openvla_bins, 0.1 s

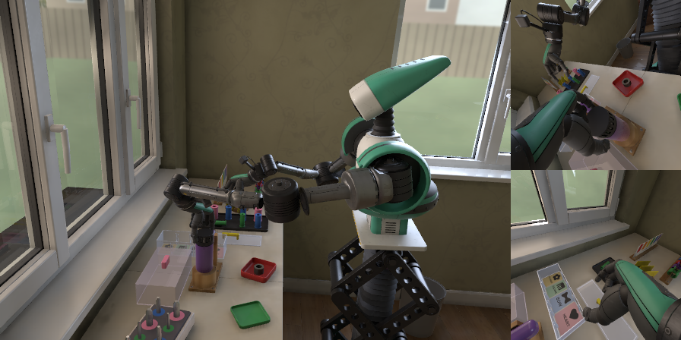R -108 117 1558, -47 88 2, -53 -30 79, 36, tips 15 11 124, 15 82 125, 6 43 74, -10 40 66, -21 39 59. L -171 212 1305, -4 95 32, -54 25 -80, 42, tips 15 -8 124, 15 -86 125, 6 -43 68, -10 -41 60, -21 -39 54. Base. Camera 1563, 4 -95 -32

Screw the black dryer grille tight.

128 128 128 128 128 128 97 128 128 128 128 128 128 128 128 128 128 128 128 128 128 128 128 128 128 129 107 121 121 128 129 128 128 127 128 128 127 129 128 128 128 128 128 128 128 128 128
